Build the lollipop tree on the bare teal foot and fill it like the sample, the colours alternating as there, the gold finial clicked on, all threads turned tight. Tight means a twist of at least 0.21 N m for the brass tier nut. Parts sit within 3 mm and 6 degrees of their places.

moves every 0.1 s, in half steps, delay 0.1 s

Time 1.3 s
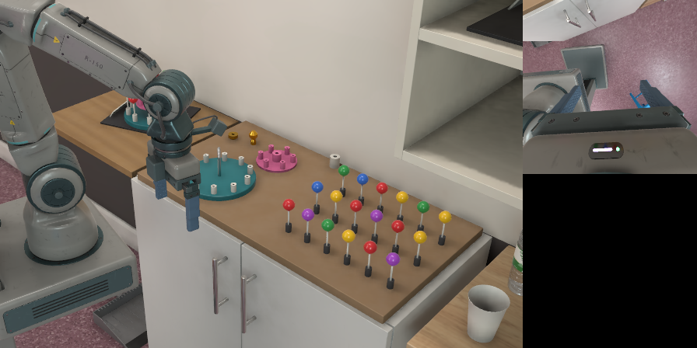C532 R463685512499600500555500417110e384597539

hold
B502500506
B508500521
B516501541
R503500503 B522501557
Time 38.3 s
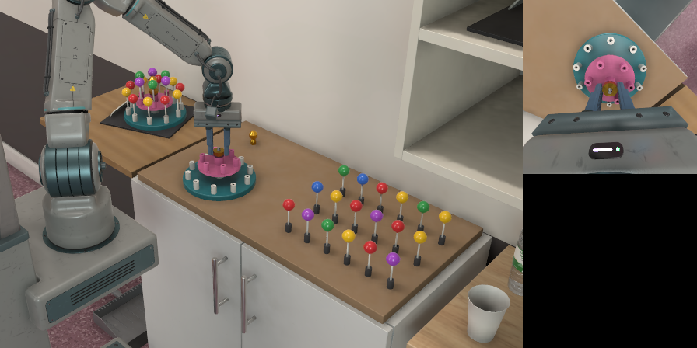C532 R476719622499600500401500512027e406609609

R500498500500618500500
R500498500500618500500e466548564
R500498500500594500500
R500498500498550499500
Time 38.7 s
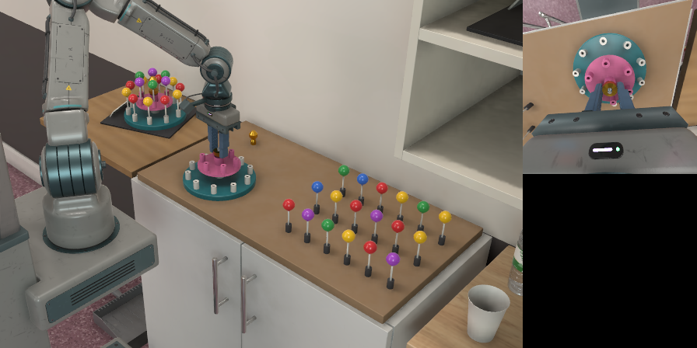C532 R476719623499600500440499580027e400617620

hold
hold
R500498500500500500500
hold
R500498500500500500510
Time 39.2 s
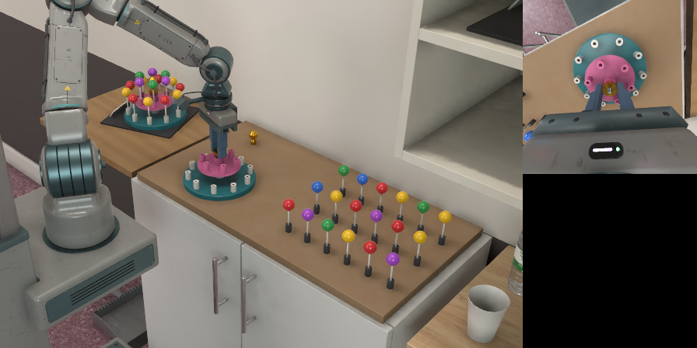C532 R476719623500600500451500587027e398620624

R500500500500500500509
R500500500500492500500
R500502500500454500500
R501500498500412500500
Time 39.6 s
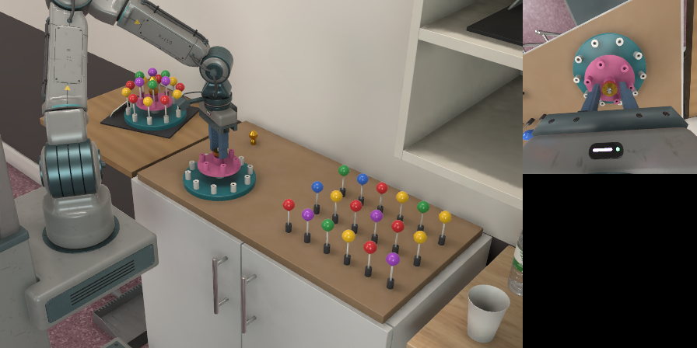C532 R476719623500600500448500585036e398619624

R501500498500388500500
R500500500500382500500
R499500502500382500500
R500498500500382500500
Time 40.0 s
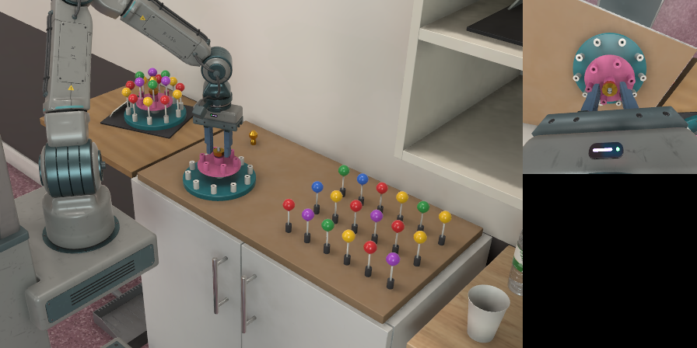C532 R476719623499600500403499525036e404612614

R501498498500382500500
R500498500500382500500
R500500500500382500500
R500500500500382500500
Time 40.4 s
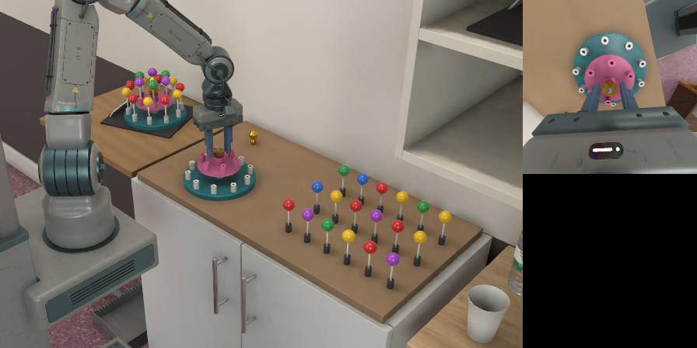C532 R476719623500600500416499446036e410606604

R500500500500382500500
R500500500500382500500e518490473
R500500500500382500500
R500500500500382500500
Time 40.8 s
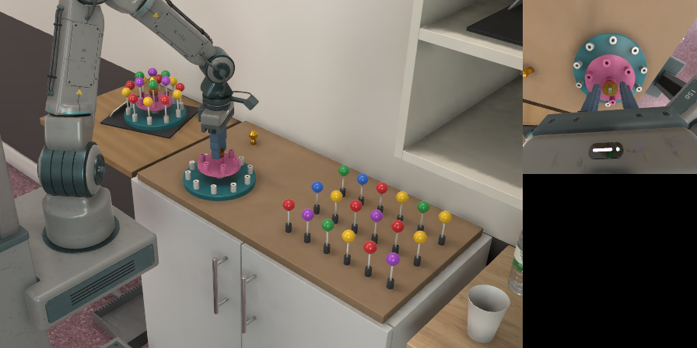C532 R476719623500600500482500402036e415603597

R500498500500382500500
R500498500500382500500
R500500500500382500500
R500500500500382500500
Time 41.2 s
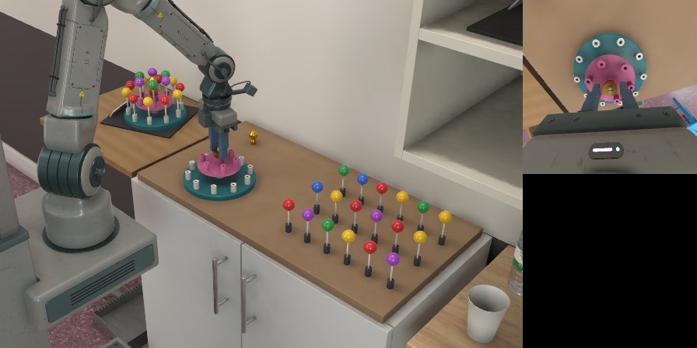C532 R476719623500600500560500420036e418602592

R501500498500380500500
R500500500500380500500e507500490
R500500500500382500500
R499500502500382500500
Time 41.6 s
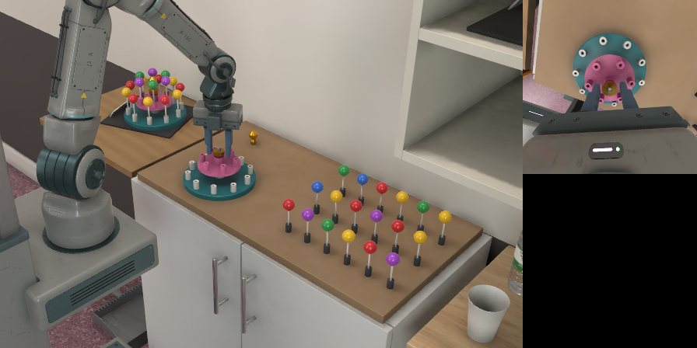C532 R477719622500600500599500490036e421601588

R501500498500382500500
R501500498500382500500
R500500500500382500500
R500500500501382498500
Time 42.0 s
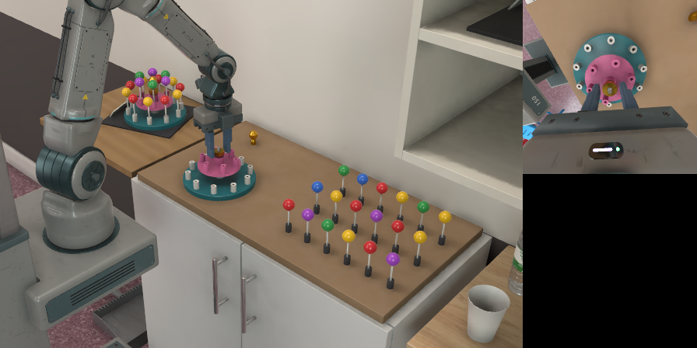C532 R476719622499600500576501566036e423601586

R500500500501380498500
R500500500500388500500
R500500500500428500500
R500500500500470500500
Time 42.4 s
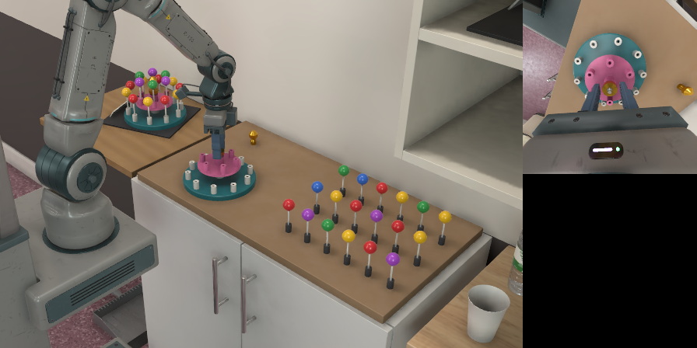C532 R476719623500600500507500600036e424601584

hold
hold
hold
R500500500500500500482
hold
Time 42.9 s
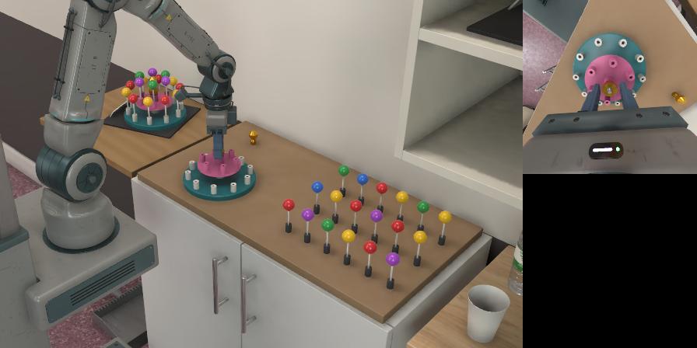C532 R476719623500600500501500600036e425601583

hold
hold
R500500500500526500500
R500500500500570500500
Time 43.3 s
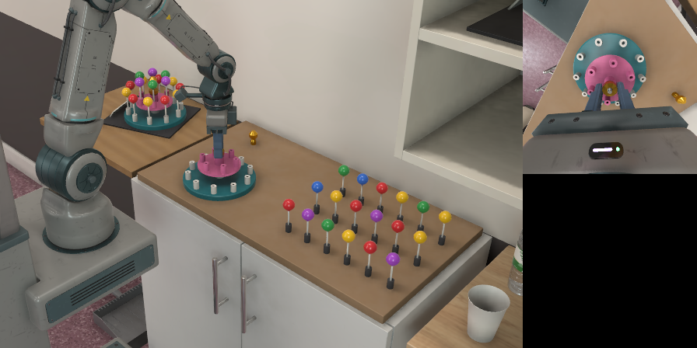C532 R476719622500600500502500600027e425601583

R500500500500604500500e489500515
R500500500500616500500
R500500500500618500500
R500500500500618500500
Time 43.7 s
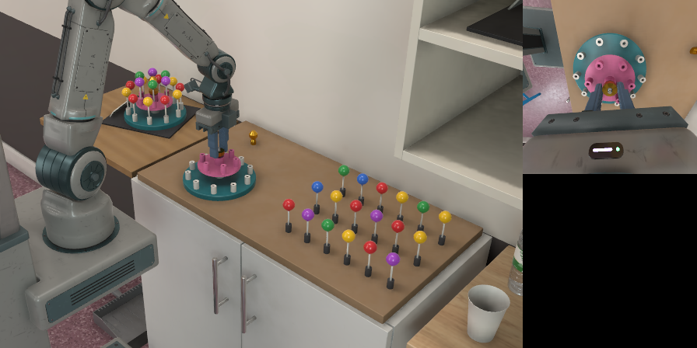C532 R476719623500600500566500575027e423601586

R500500500500618500500
R500500500500618500500
R500500500500620500500
R500500500502620501500
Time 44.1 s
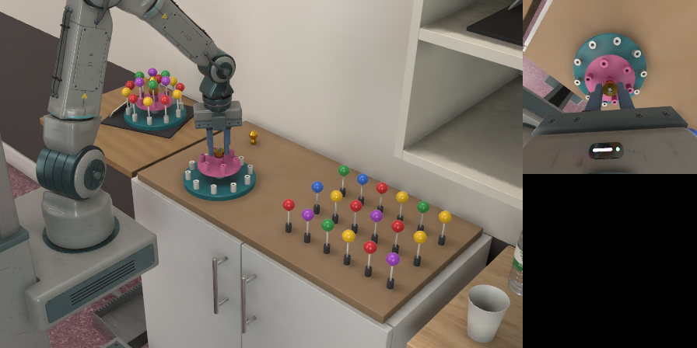C532 R476719623500600500600500503027e421601588

R500500500502618501500e486504518
R500498500500618500500
R500498500499618502500
R500498500500620500500
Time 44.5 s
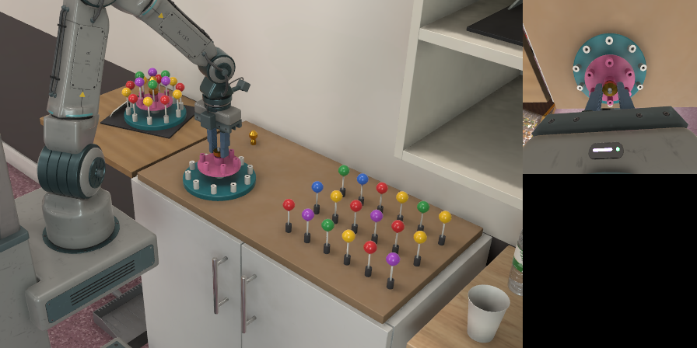C532 R476719623500600500570500429027e419602591

R500498500500602500500
R500498500500574500500
R500498500500550500500
R500498500500540500500
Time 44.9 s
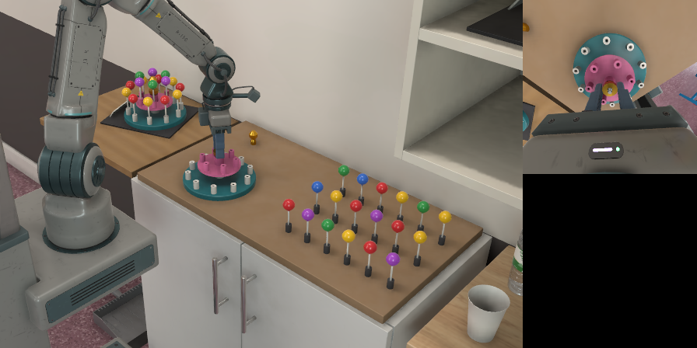C532 R476719623500600500515500401027e417603594

R500498500500538500500
R500498500500538500500
R500498500500556500500
R500498500500584500500e483506523
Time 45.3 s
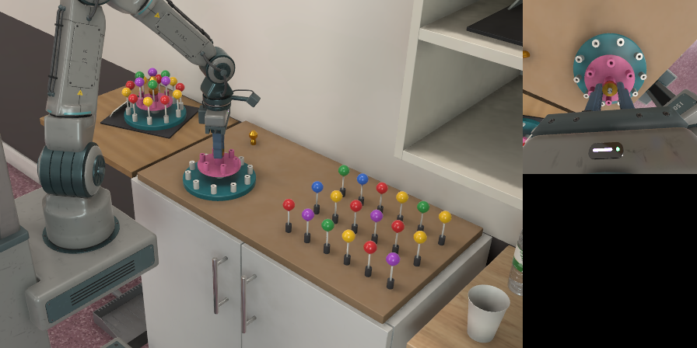C532 R476719622500600499481499402027e415603596

R500498500500608500500
R500498500500616500500
R500498500500618500500
R500498500500618500500e471518542
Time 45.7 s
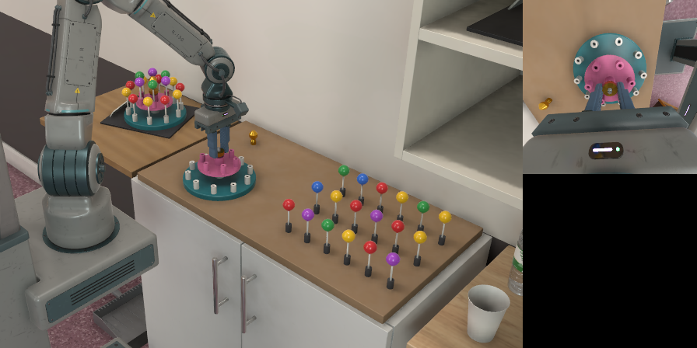C532 R476719622499600500424499435027e412605600

R500498500500620500500
R500498500500620500500
R500498500500602500500
R500498500500572500500
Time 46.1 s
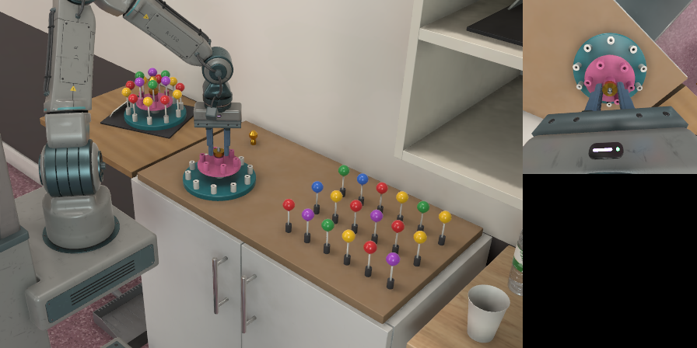C532 R476719622499600500402499519027e405610611

R500498500500550500500
R500498500500540500500
R500498500500538500500
R500498500500538500500
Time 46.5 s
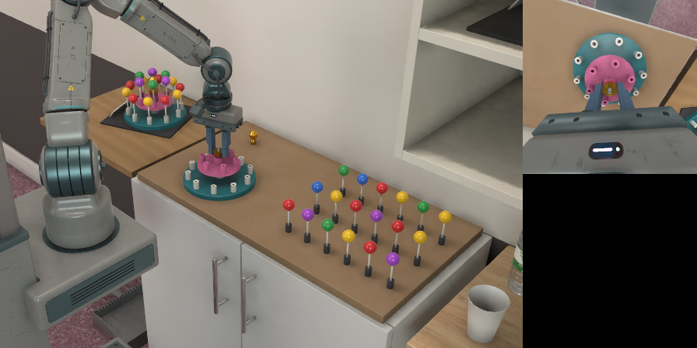C532 R476719622500600500411500546027e404612614

R500498500500556500500
R500498500500584500500e475538548
R500498500500584500500
R500498500498548499500
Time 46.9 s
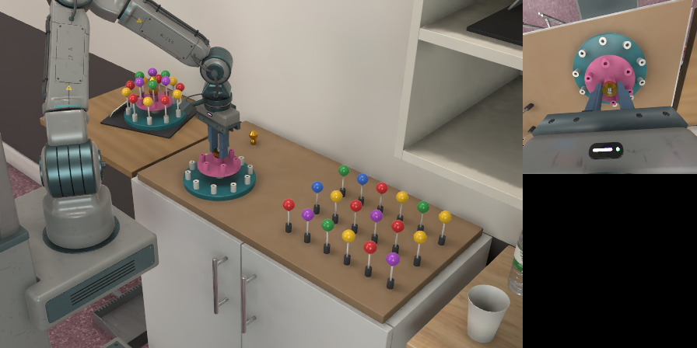C532 R476719623500600500441499581027e400616620

R500498500498514499500
hold
R500498500500500500500
R500498500500500500510
R500500500500500500509
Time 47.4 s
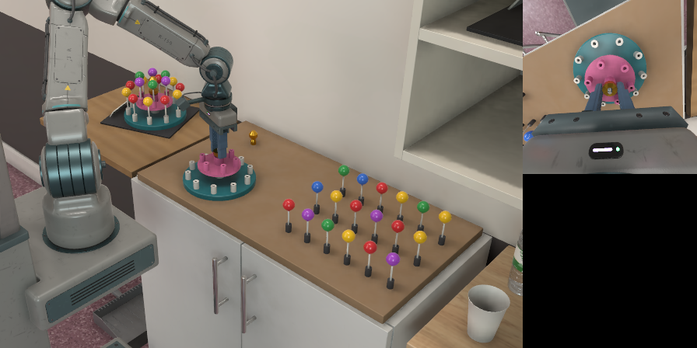C532 R476719623500600500451500587027e399619624

R500502500500492500500
R501502498500456500500
R501500498500416500500
R499498497500392500500
